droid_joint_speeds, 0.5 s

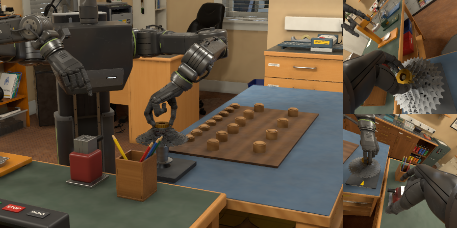R joints 109 56 -93 111 96 -59 40, 510 -134 247, -11 27 -96, 92 39 0, 48, tips 12 -2 105, 12 80 105, 5 37 62, -8 34 55, -18 32 50. L joints 95 29 -95 69 131 -76 -74, 556 81 146, 0 -1 -100, 32 95 0, 36, tips 12 -15 105, 21 -63 106, 6 -64 105, -8 -36 47, -18 -35 43. Torso joints 704. Base. Camera 1916 -416 557, -90 35 -26, 36 93 -1

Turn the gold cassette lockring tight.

[0.00, 0.00, 0.00, 0.00, 0.00, 0.00, -0.01, 0.41, 0.000, 0.000, 0.000, 0.000, 0.000, 0.000, 0.000, 0.000, 0.000, 0.000, 0.000, 0.000, 0.000, 0.000, 0.000, 0.52, 0.32, -0.66, 0.93, -0.76, 1.23, 2.28, 0.39, -0.001, 0.012, 0.000, 0.000, -0.014, 0.000, 0.000, -0.015, 0.001, 0.000, 0.001, 0.002, -0.001, 0.000, 0.002, 0.000, 0.000, 0.000, 0.000]
